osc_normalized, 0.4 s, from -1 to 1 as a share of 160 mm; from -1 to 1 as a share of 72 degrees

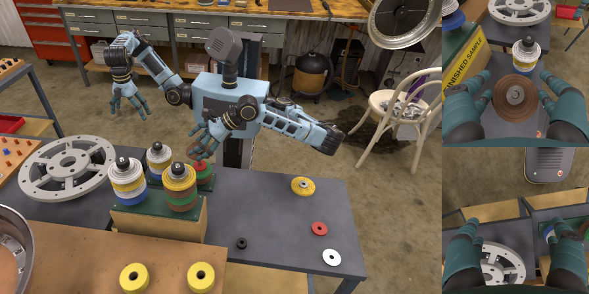R 329 -315 985, 0 0 -100, 0 100 0, 112, tips 19 -66 131, 19 66 131, -19 66 131, -19 -66 131. L 423 -15 969, 29 -71 -64, -92 -38 0, 77, tips 19 47 131, 19 -47 131, -19 -47 131, -19 47 131. Base. Camera 1088 273 1610, -71 -21 -67, -29 96 1

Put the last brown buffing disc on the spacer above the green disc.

[0.000, 0.000, 0.000, 0.000, 0.000, 0.000, -1.00, 0.000, 0.000, 0.000, 0.000, 0.000, 0.000, 0.000, 0.000, 0.000, 0.000, 0.000, 0.000, -0.001, 0.003, -0.270, 0.000, 0.000, 0.000, -0.39, 0.000, 0.000, 0.000, 0.000, 0.000, 0.000, 0.000, 0.000, 0.000, 0.000, 0.000, 0.000, 0.000, 0.000, 0.000]
